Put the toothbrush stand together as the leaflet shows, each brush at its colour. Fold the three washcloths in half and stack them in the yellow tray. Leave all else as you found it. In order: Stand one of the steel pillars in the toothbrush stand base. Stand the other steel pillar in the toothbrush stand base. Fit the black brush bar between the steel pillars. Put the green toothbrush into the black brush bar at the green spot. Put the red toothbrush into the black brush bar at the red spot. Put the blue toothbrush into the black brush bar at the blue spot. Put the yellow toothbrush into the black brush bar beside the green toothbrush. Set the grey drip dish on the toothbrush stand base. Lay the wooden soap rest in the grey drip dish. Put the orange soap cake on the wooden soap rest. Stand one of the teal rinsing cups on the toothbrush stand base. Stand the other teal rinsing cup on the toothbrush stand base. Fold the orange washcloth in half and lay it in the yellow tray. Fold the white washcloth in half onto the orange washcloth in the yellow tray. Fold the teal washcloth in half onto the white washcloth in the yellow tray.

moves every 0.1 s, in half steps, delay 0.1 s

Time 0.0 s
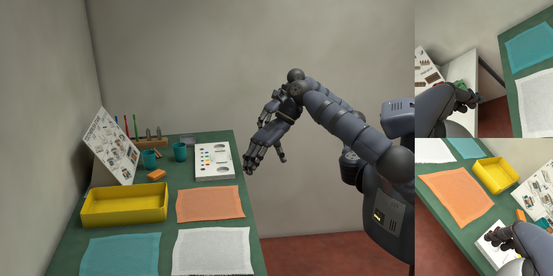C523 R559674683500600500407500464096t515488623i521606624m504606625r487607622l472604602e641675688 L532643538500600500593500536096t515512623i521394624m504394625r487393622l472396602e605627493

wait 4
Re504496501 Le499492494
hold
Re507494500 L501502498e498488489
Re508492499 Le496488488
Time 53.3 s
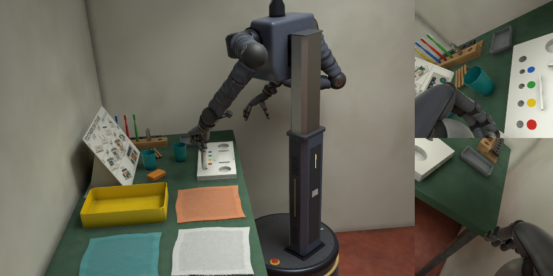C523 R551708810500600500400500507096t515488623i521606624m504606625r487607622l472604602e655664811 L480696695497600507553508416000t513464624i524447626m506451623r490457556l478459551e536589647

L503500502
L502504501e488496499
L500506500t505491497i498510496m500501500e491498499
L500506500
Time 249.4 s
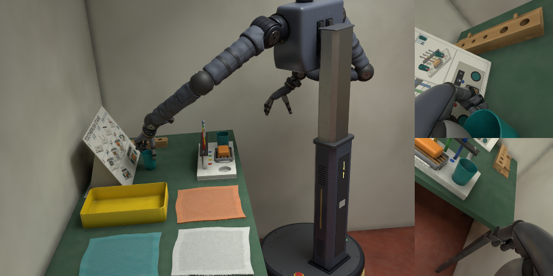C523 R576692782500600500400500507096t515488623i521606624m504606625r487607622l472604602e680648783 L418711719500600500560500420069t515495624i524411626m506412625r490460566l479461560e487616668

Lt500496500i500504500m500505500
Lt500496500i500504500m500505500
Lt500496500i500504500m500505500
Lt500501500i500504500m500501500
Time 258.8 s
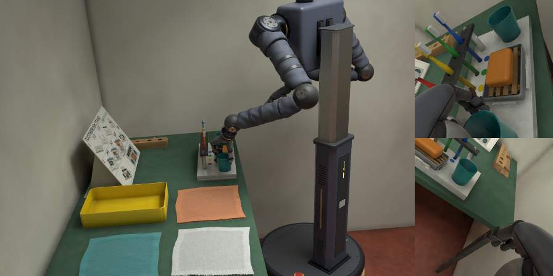C523 R576692782500600500400500507096t515488623i521606624m504606625r487607622l472604602e680648783 L504708692500600500553500415069t515497624i524413626m506412626r490459557l478459551e581629643

hold
Lr500500502
Lr500500502l500500502
Lr500500502
Lr500500502l500500502
Lr500500502
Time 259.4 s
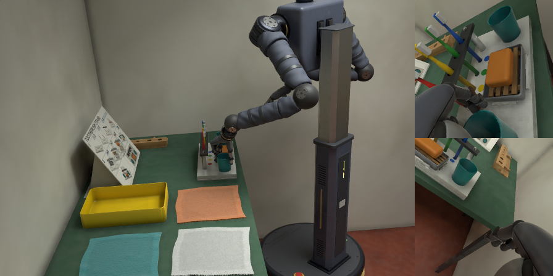C523 R576692782500600500400500507096t515488623i521606624m504606625r487607622l472604602e680648783 L504708692500600500553500415081t515501624i524406626m506406625r490459564l478461558e581629643

Lr500500502l501500502
L500492500
L500474500
L500460500
L500458500
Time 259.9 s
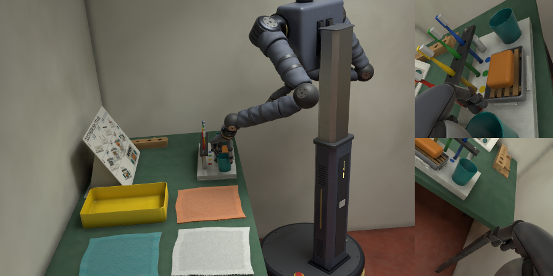C523 R576692782500600500400500507096t515488623i521606624m504606625r487607622l472604602e680648783 L504705692500600500553500415081t515501624i524406626m506406625r490459566l479461559e582627642

L506456487e515478489
L519452467
L528450451
L529450445e541444487
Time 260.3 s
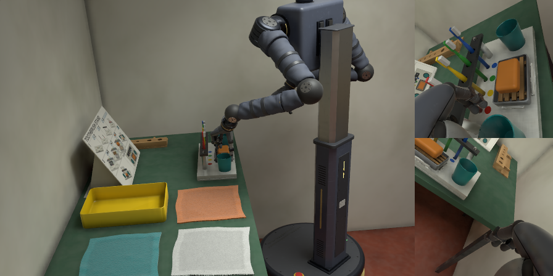C523 R575693782500600500400500507096t515488623i521606624m504606625r487607622l472604602e680649783 L506696689500600500553500415081t515501624i524405626m506406625r490459566l479461559e585622639

L523460457e540470506
Le523492509
L502498497
hold
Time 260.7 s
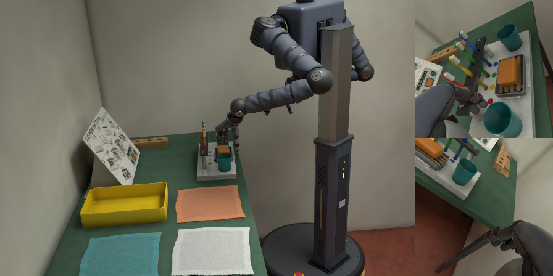C523 R576692782500600500400500507096t515488623i521606624m504606625r487607622l472604602e680648783 L510688681500600500553500415081t515501624i524405626m506406625r490459566l479461559e592614639

L498500499
hold
hold
B499500505
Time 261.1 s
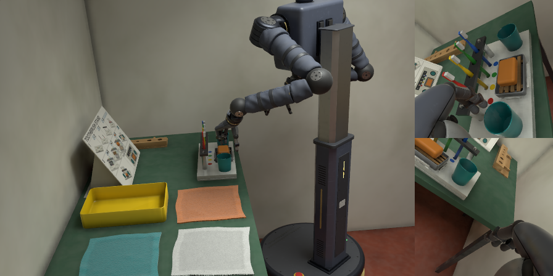C523 R575692782500600500400500507096t515488623i521606624m504606625r487607622l472604602e680648783 L510688680500600500553500415081t515501624i524405626m506406625r490459566l479461559e592614639

B497500513
B495500523
B492500531
B490500540
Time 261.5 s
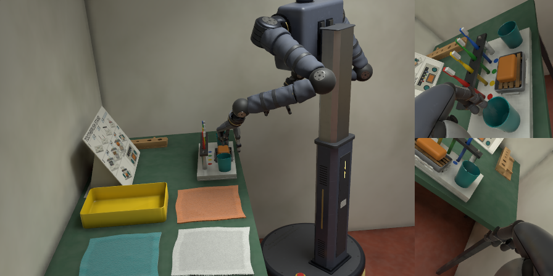C523 R574693780500600500400500502096t515488623i521606624m504606625r487607622l472604602e677648786 L513688675500600500557500418081t515501624i524405626m506406625r490459566l479461559e599614637

L502500497 B488500548
B487499556
B485499562
R498500499 B484499567
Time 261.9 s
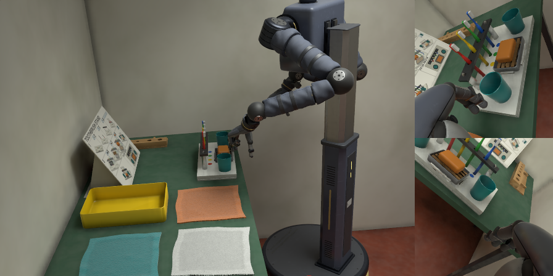C523 R571692772500600500401500489096t515488623i521606624m504606625r487607622l472604602e673648791 L524688660500600500567500426081t515501624i524405626m506406625r490459566l479461559e612614634

B483499571
B482499576
L502500501500498500500 B481498579
B480498581
